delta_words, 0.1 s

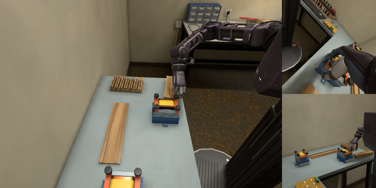R 204 542 634, -1 100 0, 4 0 -100, 43, tips 12 13 104, 20 65 105, 7 73 106, -9 34 55, -18 33 50. Base. Camera 662, 0 66 75, 100 -1 0

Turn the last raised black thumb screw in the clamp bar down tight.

R left 14 down 1 near 11 tipaway 0 open 1t500499500i500500500m499499499r500500500l500500500
